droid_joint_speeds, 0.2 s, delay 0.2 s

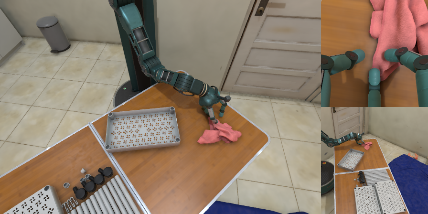R joints -44 32 85 46 -74 103, 437 480 710, 27 44 -86, 47 -83 -28, 30, tips 0 -25 152, 22 13 152, -17 10 151. Torso joints 439. Camera 904 305 1394, -58 -11 -81, -14 99 -3

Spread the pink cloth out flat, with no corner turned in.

[0.17, -0.20, 0.36, 0.00, -0.14, 0.12, 0.68, 0.000, 0.000, 0.000, 0.000, 0.000, 0.000, -0.013, 0.007, 0.000, 0.000]
